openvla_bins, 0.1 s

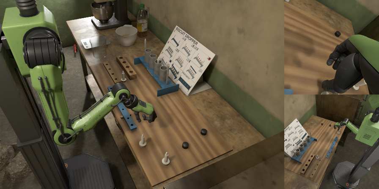R 12 121 1115, 0 75 66, 99 -7 8, 33, tips 15 23 125, 24 71 125, 6 71 126, -10 40 66. Base. Camera 969, 0 -75 -66

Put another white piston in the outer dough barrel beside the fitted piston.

128 128 128 128 128 128 89 128 128 128 128 128 128 128 128 128 128 128 128 128 128 121
